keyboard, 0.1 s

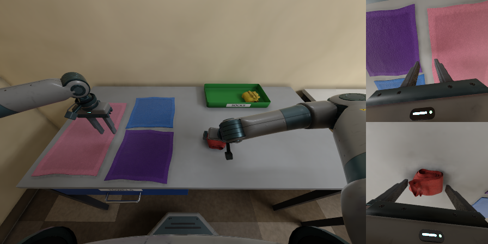R 184 587 392, 7 89 46, -99 0 16, 128. L -368 519 394, 0 100 0, -100 0 -1, 50. Base. Head 0 49. Camera 1421, 0 75 66, 100 0 0

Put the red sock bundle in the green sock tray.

R> f4 w1
